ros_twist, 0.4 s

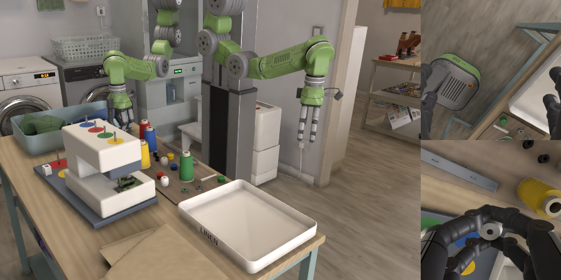R 447 36 914, -1 1 -100, -35 94 1, 0, tips 20 -3 145, 18 2 144, -18 3 144, -18 -3 145. L 47 587 997, 0 0 -100, 84 55 0, 126, tips 18 74 147, 18 -74 147, -18 -74 147, -18 74 147. Base. Camera 983 1244 1422, -58 -72 -39, -78 62 1

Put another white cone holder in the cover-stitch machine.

right_twist: {linear: {x: 0.235, y: -0.038, z: -0.055}, angular: {x: -0.01, y: 0.00, z: 0.01}}
right_gripper: {position: 0.000}
right_thumb: {thumb_x: 0.000, thumb_y: 0.000, thumb_z: 0.000}
right_index: {index_x: 0.000, index_y: 0.000, index_z: 0.000}
right_middle: {middle_x: 0.000, middle_y: 0.000, middle_z: 0.000}
right_ring: {ring_x: 0.000, ring_y: 0.000, ring_z: 0.000}
left_twist: {linear: {x: 0.001, y: 0.000, z: 0.000}, angular: {x: 0.00, y: 0.00, z: 0.00}}
left_gripper: {position: 0.126}
left_thumb: {thumb_x: 0.000, thumb_y: 0.000, thumb_z: 0.000}
left_index: {index_x: 0.000, index_y: 0.000, index_z: 0.000}
left_middle: {middle_x: 0.000, middle_y: 0.000, middle_z: 0.000}
left_ring: {ring_x: 0.000, ring_y: 0.000, ring_z: 0.000}
cmd_vel: {linear: {x: 0.000, y: 0.000}, angular: {z: 0.000}}
